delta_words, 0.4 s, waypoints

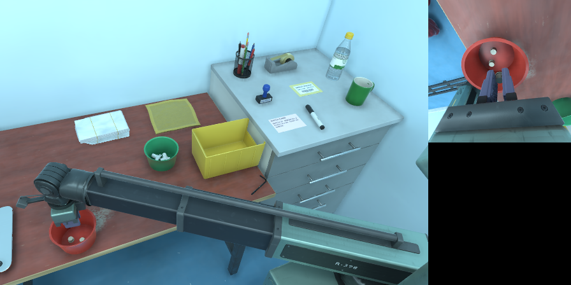R -337 794 459, 0 100 0, -29 0 96, 13. Base. Camera 1638, 6 70 71, 100 -8 0

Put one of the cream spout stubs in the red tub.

R down 48 close 4
